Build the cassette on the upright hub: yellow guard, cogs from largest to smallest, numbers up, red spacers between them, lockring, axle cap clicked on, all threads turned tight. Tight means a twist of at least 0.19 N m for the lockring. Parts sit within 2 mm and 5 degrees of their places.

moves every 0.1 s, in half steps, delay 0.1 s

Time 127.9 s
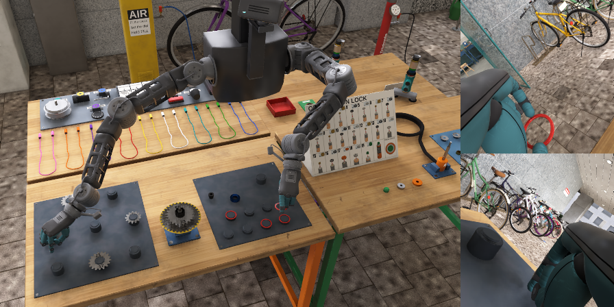C541 R344820488469588465441453434000t521544581i517547624m506543574r490540566e394755603 L544782504492598482513518597023t515480607i517428608m506455562r490457556e604720607

R497464505i500501500
R498446504
R500440500
R500448500
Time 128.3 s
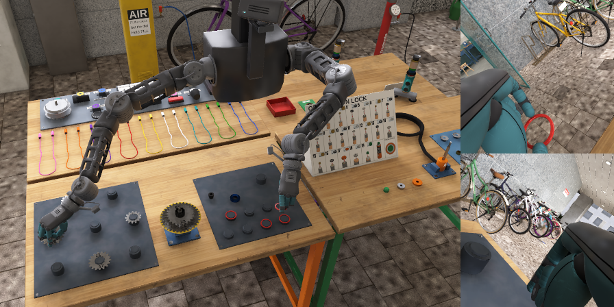C541 R343810489469588465441453434000t521544581i518546624m506543574r490540566e391749606 L544782504492598482513518597023t516480607i517428608m506455562r490457556e604720607

R500470500
hold
Ri500502501
R500500500
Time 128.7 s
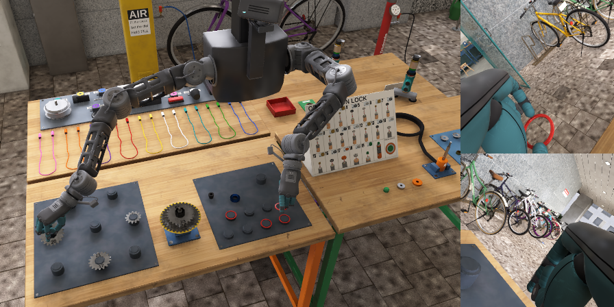C541 R343806489469588465441453434000t521544581i518546624m506543574r490540566e390747607 L544782504492598482513518597023t515480607i517428608m506455562r490457556e604720607

hold
R497498514
R492494532
R485492553
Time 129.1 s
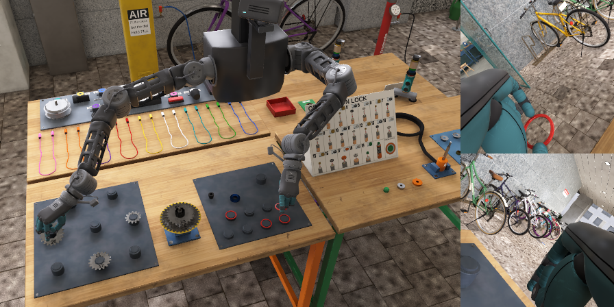C541 R343806492469588465441453434000t521544581i518548625m506543574r490540566e388744610 L544782503492598482513518597023t515480607i517428608m506455562r490457556e604720607

R481494567 Lt501494498
R482500569
R483508566
R487512554
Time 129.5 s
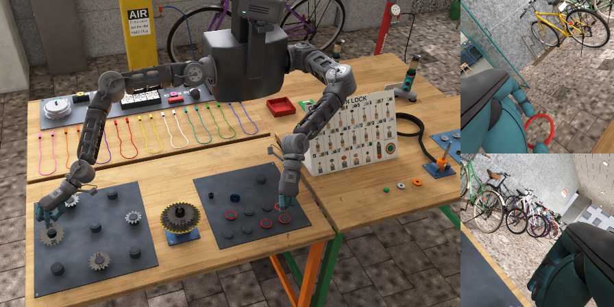C541 R339806506468588465441453434000t521544581i518548625m506543574r490540566e385732617 L544782504492598483513518597023t516480607i517428608m506455562r490457556e604720607

R488512544
R493508526
R499504511
hold
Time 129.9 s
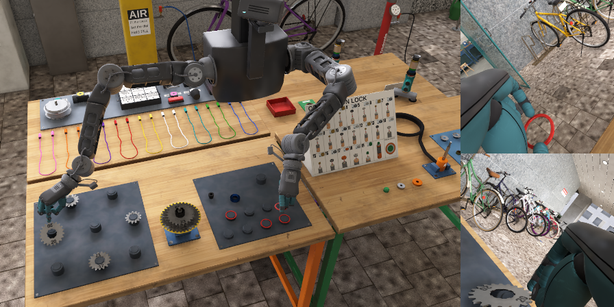C541 R338807512469588465441453434000t521544581i518548625m506543574r490540566e384728620 L544782504492598483513518597023t516480607i517428608m506455562r490457556e604720607

hold
R502510496
R505520496
R506522497
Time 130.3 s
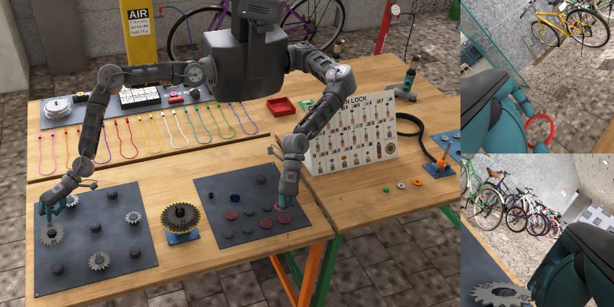C541 R338809511469588465441453434000t521544581i518548625m506543574r490540566e384729619 L544782504492598482513518597023t516480607i517428608m506455562r490457556e604720607

R504516500
R501512503
R498510504
R500510504
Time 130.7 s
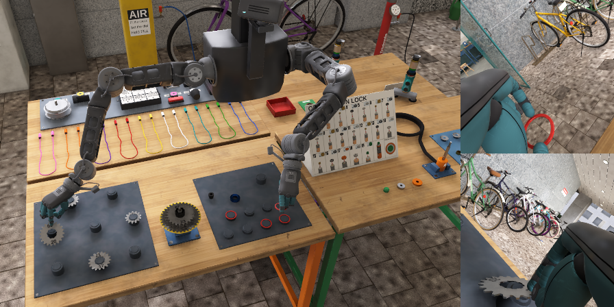C541 R339812512469588465441453434000t521544581i518548625m506543574r490540566e384731618 L544782504492598482513518597023t516480607i517428608m506455562r490457556e604720607

R500508504
R500506504
R498506504i499500500
hold
